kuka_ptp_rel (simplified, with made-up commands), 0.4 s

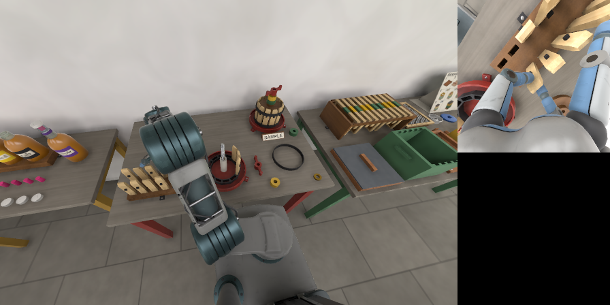R joints -81 61 24 103 -10 50 29, 448 339 134, 0 12 -99, 100 -3 0, 8, tips 0 -12 157, 124 0 138, 0 15 157, -124 0 139. Torso joints 579. Base. Head -12 54. Camera 12 148 761, 58 -12 -81, -21 -98 0

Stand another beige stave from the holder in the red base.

PTP_REL {A1 1.72, A2 -1.36, A3 -3.54, A4 -2.37, A5 -1.73, A6 6.07, A7 -0.30}
GRIP(0.0)
SET_thumb({thumb_x 0.0, thumb_y 6.4, thumb_z -3.5})
SET_index({index_x -8.9, index_y 0.0, index_z 6.7})
SET_middle({middle_x 0.0, middle_y -8.9, middle_z -6.1})
SET_ring({ring_x 8.9, ring_y 0.0, ring_z 6.7})
